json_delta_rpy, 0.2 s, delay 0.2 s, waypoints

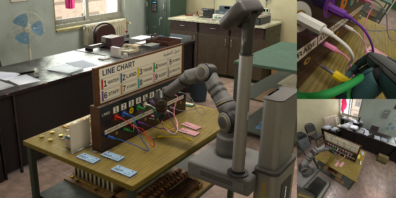R 584 -122 78, 39 16 -90, 0 -98 -18, 2, tips 15 29 90, 15 49 91, 5 38 53. Base. Camera -711 1570 942, 59 -74 -32, -78 -62 -1

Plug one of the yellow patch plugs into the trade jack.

{"arm": {"position": {"x": 21.5, "y": -11.0, "z": -12.0}, "rotation": {"roll": -0.9, "pitch": -0.6, "yaw": -0.4}, "grip": 0.00, "thumb": {"thumb_x": 4.1, "thumb_y": 25.8, "thumb_z": -19.0}, "index": {"index_x": 7.0, "index_y": -26.2, "index_z": -22.1}, "middle": {"middle_x": 0.0, "middle_y": 0.0, "middle_z": -0.1}}, "base": {"forward": 0.4, "left": 0.3, "turn_left": 0.0}}
